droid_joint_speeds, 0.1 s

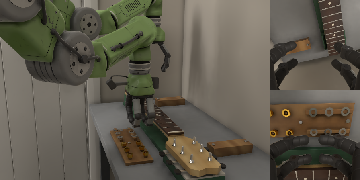R joints -48 -3 38 66 136 125 93, 363 120 907, 0 0 -100, -2 100 0, 13, tips 18 -15 131, 18 15 130, -18 14 130, -18 -14 131. L joints 28 1 51 61 119 148 76, 482 413 1014, 0 0 -100, -97 26 0, 66, tips 19 41 146, 18 -41 146, -18 -41 146, -18 41 146. Torso joints 837. Base. Camera 159 -706 1222, 22 94 -24, 97 -23 0

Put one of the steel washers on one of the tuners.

[0.01, 0.05, -0.11, -0.03, 0.08, -0.13, 0.07, 0.89, 0.000, 0.000, 0.000, 0.000, 0.000, 0.000, 0.000, 0.000, 0.000, 0.000, 0.000, 0.000, 0.00, 0.00, 0.00, 0.00, 0.00, 0.00, 0.00, 0.47, 0.000, 0.000, 0.000, 0.000, 0.000, 0.000, 0.000, 0.000, 0.000, 0.000, 0.000, 0.000, -0.001, 0.000, 0.000, 0.00]
